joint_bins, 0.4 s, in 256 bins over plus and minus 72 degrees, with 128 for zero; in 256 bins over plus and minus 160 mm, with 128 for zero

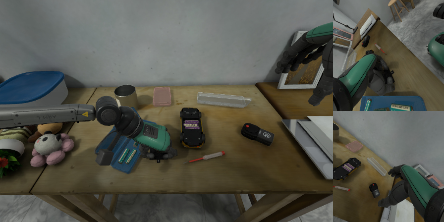R joints 78 60 -25 126 68 -101 41, 505 -233 255, 9 0 -100, 99 11 9, 88, tips 15 -5 124, 21 98 125, 4 98 126, -12 99 122, -28 99 105. L joints 110 53 -107 116 -78 42 144, 464 60 3, 8 0 -100, -2 100 0, 14, tips 17 -27 107, 17 -67 108, 7 -43 74, -10 -40 66, -21 -39 59. Torso joints 120. Base. Head 5 25. Camera 224 7 415, 74 7 -67, 8 -100 -2

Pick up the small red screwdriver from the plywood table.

128 128 128 128 128 128 128 235 128 128 128 128 128 128 128 128 128 128 128 128 128 128 128 136 128 129 133 122 129 153 36 128 128 128 128 128 128 128 128 128 128 128 128 128 128 128 128 128 128 128 128 128
